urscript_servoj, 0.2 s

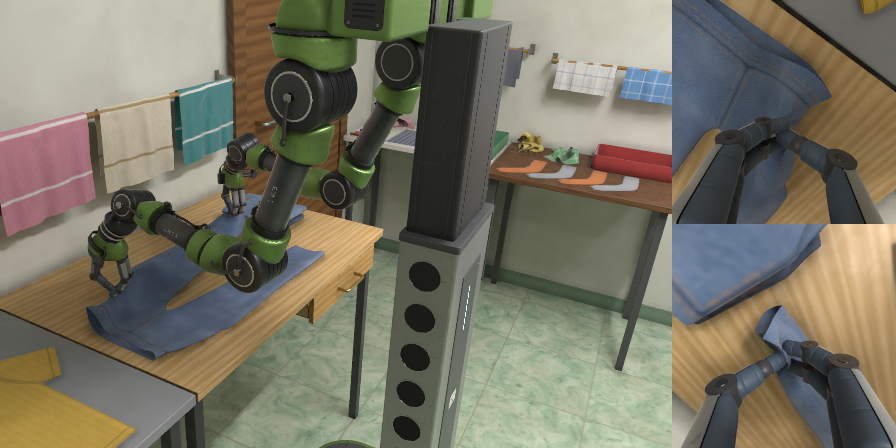R joints 5 18 84 -12 -64 -161, 643 -294 890, 0 0 -100, -92 38 0, 0, tips 0 -6 141, 12 7 144, -12 7 144. L joints -4 13 89 -20 -67 -149, 612 221 877, 0 0 -100, 90 43 0, 0, tips 0 0 140, 12 -2 144, -12 -3 144. Torso joints 681. Base. Camera -406 1088 1631, 41 -82 -41, -88 -46 5
servoj([0.0922, 0.3179, 1.4685, -0.2118, -1.1138, -2.8159]) # right
rq_move(255) # right
set_thumb([0.000, -0.006, 0.141]) # right
set_index([0.012, 0.007, 0.144]) # right
set_middle([-0.012, 0.007, 0.144]) # right
servoj([-0.0649, 0.2319, 1.5512, -0.3459, -1.1697, -2.5992]) # left
rq_move(255) # left
set_thumb([0.000, 0.000, 0.140]) # left
set_index([0.012, -0.002, 0.144]) # left
set_middle([-0.012, -0.003, 0.144]) # left
set_torso([0.681])
set_base([0.000, 0.000, 0.0000])

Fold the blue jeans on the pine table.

servoj([0.0969, 0.2540, 1.6147, -0.2008, -1.1904, -2.8387]) # right
set_thumb([0.000, 0.012, 0.131]) # right
set_index([0.012, -0.008, 0.137]) # right
set_middle([-0.012, -0.008, 0.137]) # right
servoj([-0.0686, 0.1789, 1.6688, -0.3419, -1.2195, -2.6149]) # left
set_thumb([0.000, -0.014, 0.131]) # left
set_index([0.012, 0.011, 0.136]) # left
set_middle([-0.012, 0.011, 0.137]) # left
